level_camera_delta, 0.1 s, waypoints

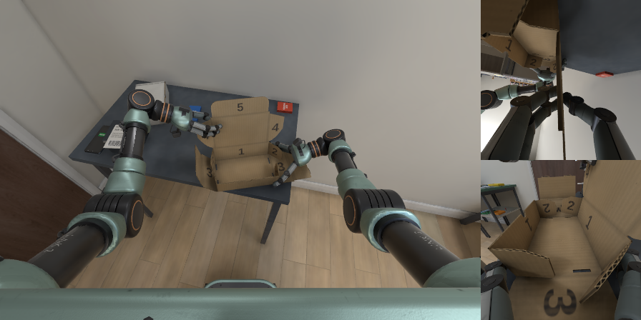R 110 639 425, -92 37 -14, -15 0 99, 126, tips 0 -84 140, 12 84 141, -12 83 141. L -80 509 488, 89 45 6, -12 9 99, 0, tips 0 9 144, 12 -6 146, -12 -4 146. Base. Head 0 55. Camera 1444, 0 82 57, 100 0 0

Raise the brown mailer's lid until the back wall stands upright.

R503499499499500500500t500502501i500497502m500500500 L503498487499500500500t500473484i500521489m500523487 B500500500 E504500
